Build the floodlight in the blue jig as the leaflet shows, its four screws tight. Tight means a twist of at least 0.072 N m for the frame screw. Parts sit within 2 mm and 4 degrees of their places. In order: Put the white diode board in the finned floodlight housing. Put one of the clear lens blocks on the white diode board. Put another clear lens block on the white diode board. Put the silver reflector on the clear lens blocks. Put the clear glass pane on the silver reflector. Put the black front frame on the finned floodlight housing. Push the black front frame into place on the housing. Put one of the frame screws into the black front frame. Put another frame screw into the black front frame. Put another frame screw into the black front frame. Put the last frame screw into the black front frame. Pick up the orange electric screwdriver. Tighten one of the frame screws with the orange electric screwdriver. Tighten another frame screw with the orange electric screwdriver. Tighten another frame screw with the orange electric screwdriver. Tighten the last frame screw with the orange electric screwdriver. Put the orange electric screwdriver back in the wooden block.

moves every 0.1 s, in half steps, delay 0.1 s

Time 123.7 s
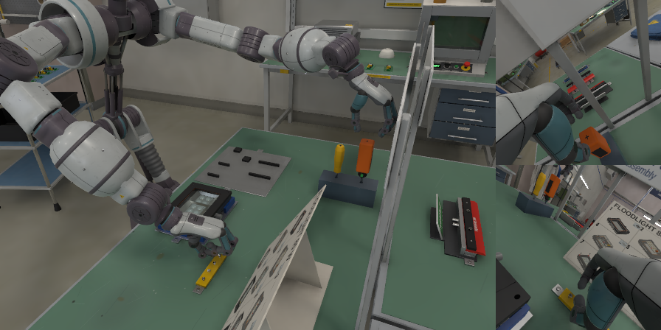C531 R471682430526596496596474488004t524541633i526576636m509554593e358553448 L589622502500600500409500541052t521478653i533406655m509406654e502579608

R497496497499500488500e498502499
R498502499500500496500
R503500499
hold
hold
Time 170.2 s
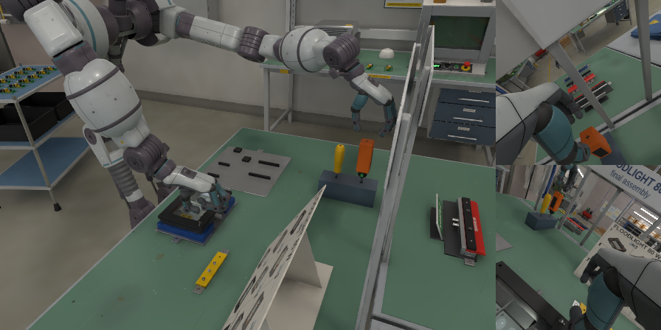C531 R464662453518598496596482478033t523522637i524594638m509554593e379512462 L589621502500600499409500541052t521478653i533406655m509406654e501578609

hold
hold
hold
Re490508493
Re468516483 Le498498499
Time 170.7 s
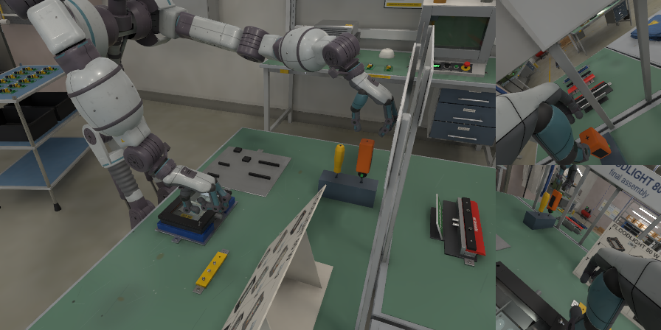C531 R464662453517598496596482477033t523522637i524594638m509554593e380511462 L589621502500600500409500541052t521478653i533406655m509406654e502578608

Re450522475
Re442524474
Re446534474
Re449532477
Re450532480
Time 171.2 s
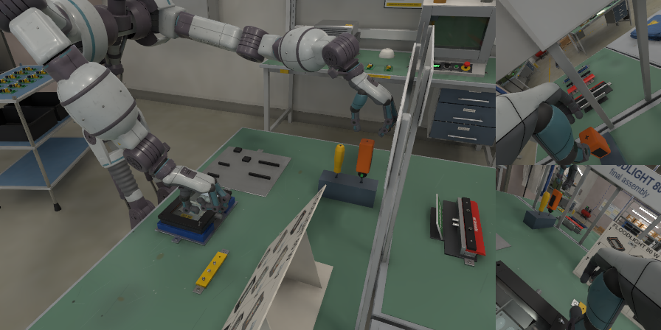C531 R463662453517599496596483477033t523522637i524594638m509554593e369517457 L588622501500600500409500541052t521478653i533406655m509406654e501578608

Re454534481
Re464526486
hold
hold
hold
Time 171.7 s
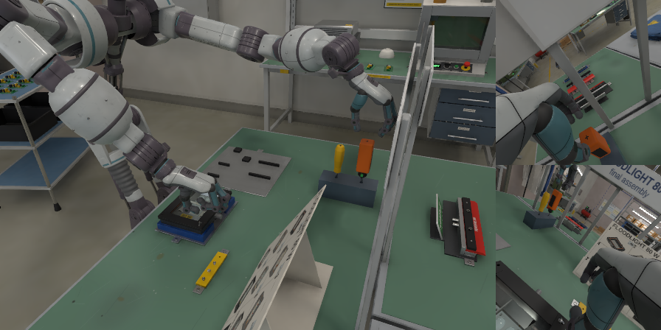C531 R463662453517598496596483477033t523522637i524594638m509554593e360523453 L589621501500600500409500541052t521478653i533406655m509406654e501578608

hold
hold
R500486500t501504497i501497497e500484504
R500470500t501507497i501494497e506464511
R500452500t500510497i501491497e517442521
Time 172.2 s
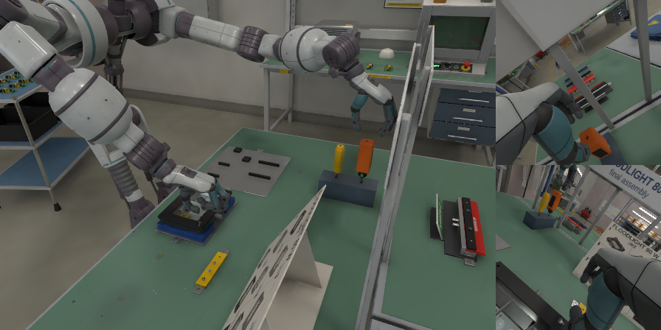C531 R463661453517598496596483477031t524523636i524593638m509554593e360522453 L589621501500600500409500541052t521478653i533406655m509406654e501578608

R499446502t500500501i499500500e522430529
R502448501t500507497i501493497m500500497e516438527
R500464500t500496500i500497500m499500500e507458518
R499482497t500500499m500500501e502478510
Rt500502500i500500501e498490504
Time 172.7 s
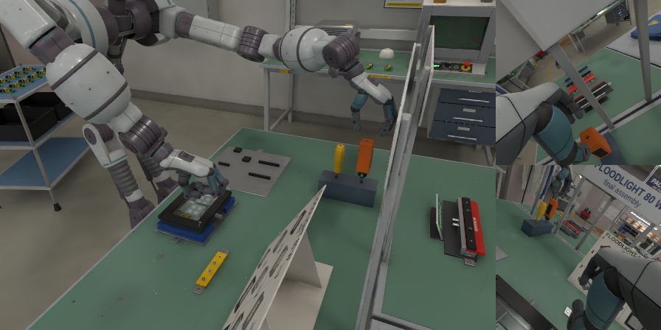C531 R463649454517598496596482477018t524531633i526584634m509554591e363508459 L589621502500600500409500541052t521478653i533406655m509406654e501578608

Rt501506498i501494498m500500499
R500500500t500500501i500499500m499500500
Rt500499501
Rt500500501i500503501m500500501
Ri500502500
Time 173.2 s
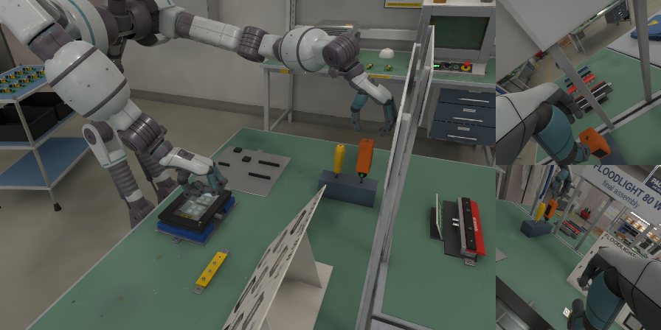C531 R464648453517598496596482477017t524532633i526582635m508554593e363507459 L589621501500600500409500541052t521478653i533406655m509406654e501578608

R500500500
hold
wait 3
R498498499
R495496498
R492494494
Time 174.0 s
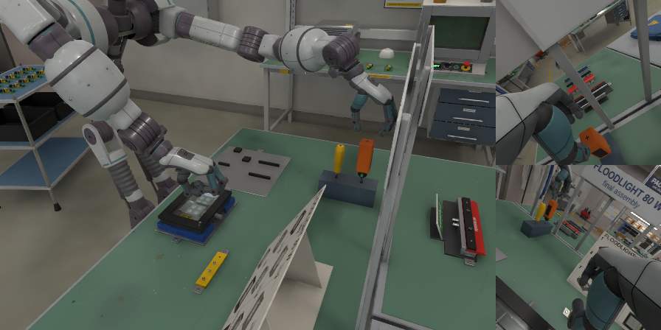C531 R463648453517598496596482477016t524533633i526584635m508554593e362507459 L589621501500600500409500541052t521478653i533406655m509406654e501578608

R488492492502498501500e483496499
R484490491e478494499
R482486487e472494499
R477486488502498501500e466494498
R473484486e463494499
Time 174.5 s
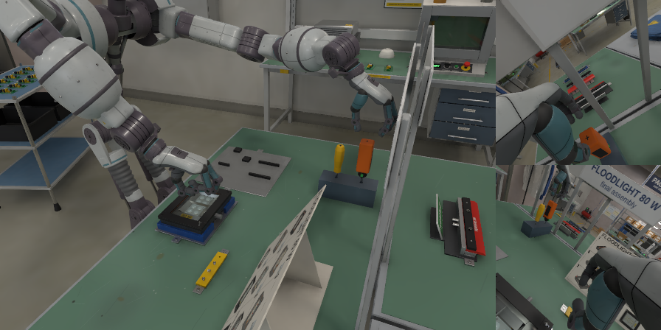C531 R459645451517599497596483478016t524533633i526584635m508554593e357505459 L589621501500600500409500541052t521478653i533406655m509406654e501578608

R468484483502498501500e457496498
R465482484502498501500e450494499
R462482483504498502500e445496500
R458486486503496503500e444500499
R455486484503496503500e441502500
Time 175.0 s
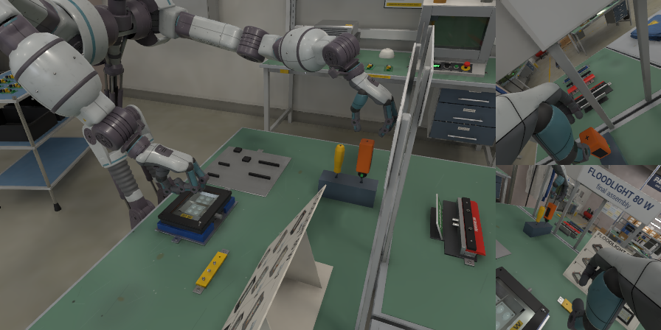C531 R450641447516599499597484480016t524533633i526584635m508554593e345504459 L589622502500600500409500541052t521478653i533406655m509406654e501578608

R454484486503498503500e440502502
R448492488504498506500e438510501
R448492488504496506500e431514502
R448496490
R446500493504498506500
